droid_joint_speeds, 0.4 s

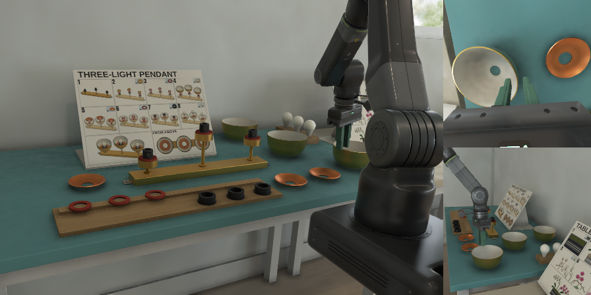R joints 20 35 104 -10 38 -22, 430 -224 82, 2 -12 -99, -17 98 -12, 21. Torso joints 379. Base. Camera -441 705 416, 83 -47 -29, -48 -88 6

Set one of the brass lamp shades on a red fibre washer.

[0.00, 0.12, 0.04, -0.07, -0.16, 0.07, 0.87, 0.000, 0.000, 0.000, 0.000]
